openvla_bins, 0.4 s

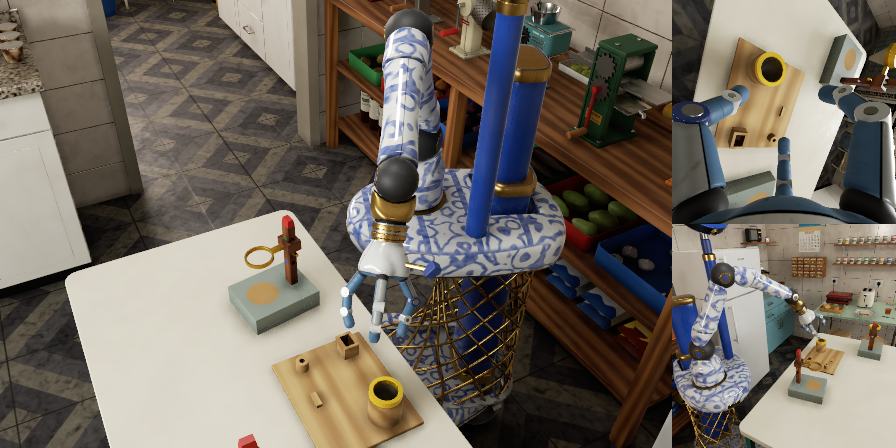R 67 174 1121, -13 99 6, -90 -9 -43, 86, tips 0 -52 147, 44 26 147, -44 26 146. Base. Camera 995, 0 -79 -62

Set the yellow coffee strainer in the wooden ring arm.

143 172 119 128 137 121 155 128 128 128 128 128 128 128 128 128 128 128 128
